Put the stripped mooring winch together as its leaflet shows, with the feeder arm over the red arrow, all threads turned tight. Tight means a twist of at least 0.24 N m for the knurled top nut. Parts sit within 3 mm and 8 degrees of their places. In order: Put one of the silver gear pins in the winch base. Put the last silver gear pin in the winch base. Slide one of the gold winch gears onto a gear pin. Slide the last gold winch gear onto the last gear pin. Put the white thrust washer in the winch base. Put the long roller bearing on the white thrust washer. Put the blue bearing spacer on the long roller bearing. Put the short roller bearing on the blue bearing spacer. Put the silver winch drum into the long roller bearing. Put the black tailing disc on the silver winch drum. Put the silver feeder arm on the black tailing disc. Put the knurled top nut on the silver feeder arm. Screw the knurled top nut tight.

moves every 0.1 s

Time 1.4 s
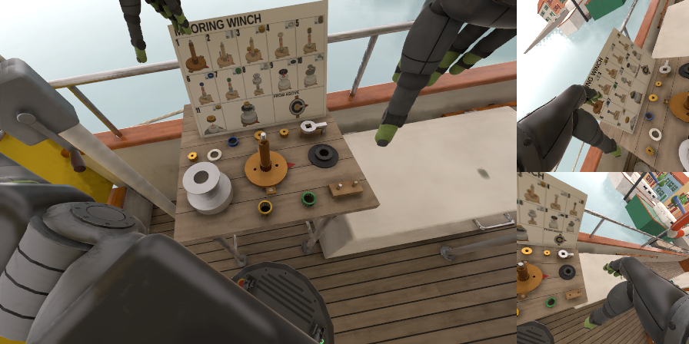C557 R535539297500600500551500586096t515488623i521606624m504606625r487607622l472604602e594498240 L449540352500600500449500414096t515512623i521394624m504394625r487393622l472396602e379528293 E531550

R501499499 L501499499
B500499503
B498496512
B496492525
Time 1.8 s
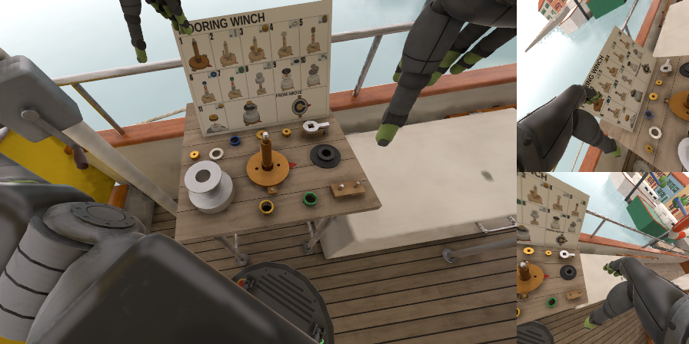C558 R535539297500600500551500586096t515488623i521606624m504606625r487607622l472604602e594498239 L449541351500600500449500414096t515512623i521394624m504394625r487393622l472396602e379528294 E531550

B495489537
B494485548
B493482557
B492480565
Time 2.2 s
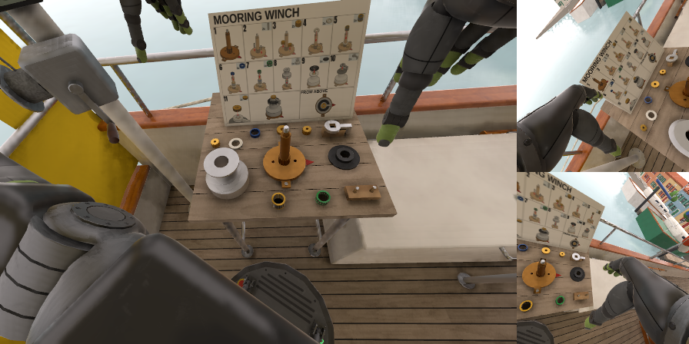C557 R535539297500600500551500586096t515488623i521606624m504606625r487607622l472604602e594498238 L450540351500600500449500414096t515512623i521394624m504394625r487393622l472396602e380528297 E531550

B491478571
B491476574
B491476575
B491476575
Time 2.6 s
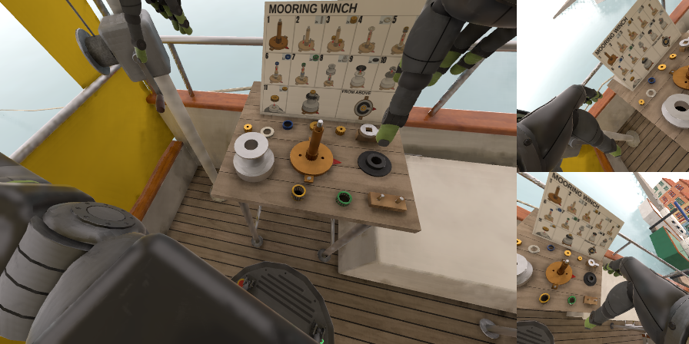C557 R535539297500600500551500586096t515488623i521606624m504606625r487607622l472604602e594498239 L450540352500600500449500414096t515512623i521394624m504394625r487393622l472396602e380528298 E531550

B491477573
B492479569
B492481562
B493483554
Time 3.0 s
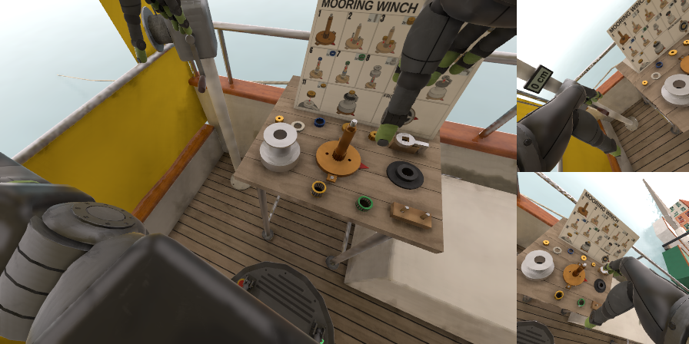C557 R535539297500600500551500586096t515488623i521606624m504606625r487607622l472604602e593498239 L449540352500600500449500414096t515512623i521394624m504394625r487393622l472396602e380529297 E531550

B494486544
B496490532
B497494520
B499498508
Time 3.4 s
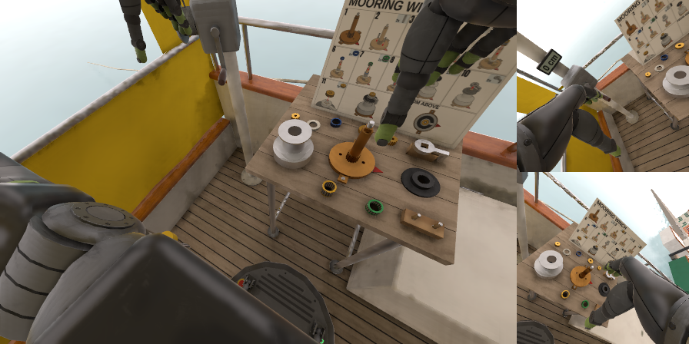C557 R535539297500600500551500586096t515488623i521606624m504606625r487607622l472604602e593498241 L449540352500600500449500414096t515512623i521394624m504394625r487393622l472396602e379529294 E531550

hold
hold
hold
hold
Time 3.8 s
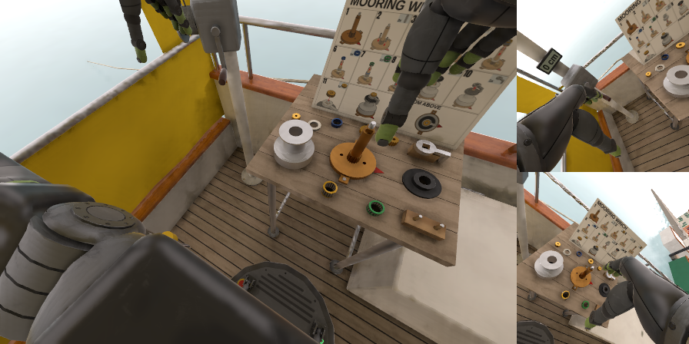C557 R535539297500600500551500586096t515488623i521606624m504606625r487607622l472604602e594498240 L449540352500600500449500414096t515512623i521394624m504394625r487393622l472396602e379528293 E531550

L501498498
hold
hold
E498499
E481493
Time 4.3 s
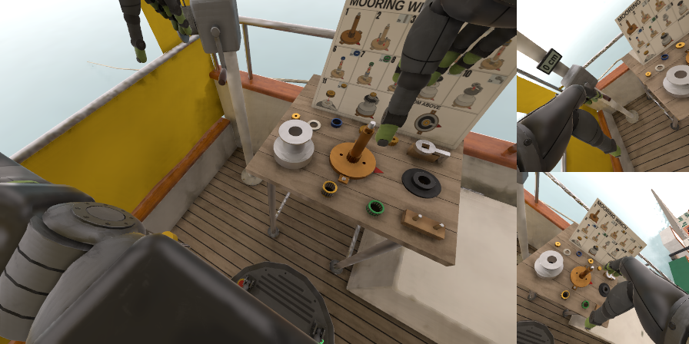C557 R535539297500600500551500586096t515488623i521606624m504606625r487607622l472604602e594498240 L449540352500600500449500414096t515512623i521394624m504394625r487393622l472396602e379528293 E531550

E452482
E420470
E402463
E403463
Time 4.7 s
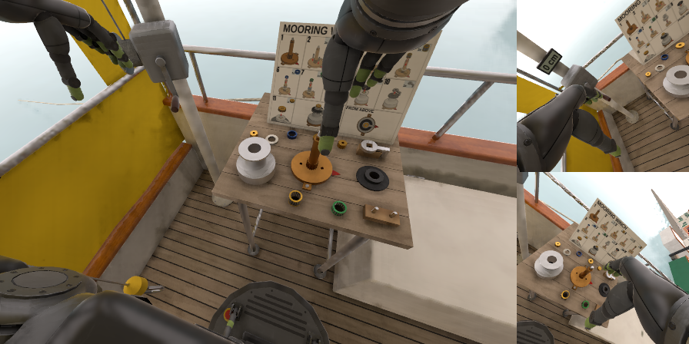C554 R520540302500600500531500595096t515488623i521606624m504606625r487607622l472604602e589499260 L424541337500600500469500405096t515512623i521394624m504394625r487393622l472396602e368530265 E518545

E425472
hold
hold
hold
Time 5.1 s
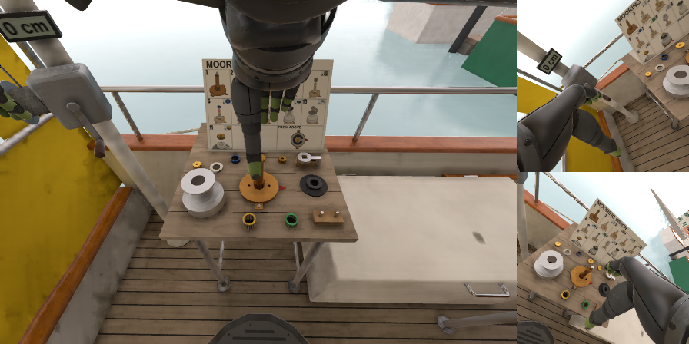C547 R497543304500600500501500600096t515488623i521606624m504606625r487607622l472604602e576501284 L395544308500600500499500400096t515512623i521394624m504394625r487393622l472396602e363532222 E500539

hold
hold
hold
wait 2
L502503499500499499500
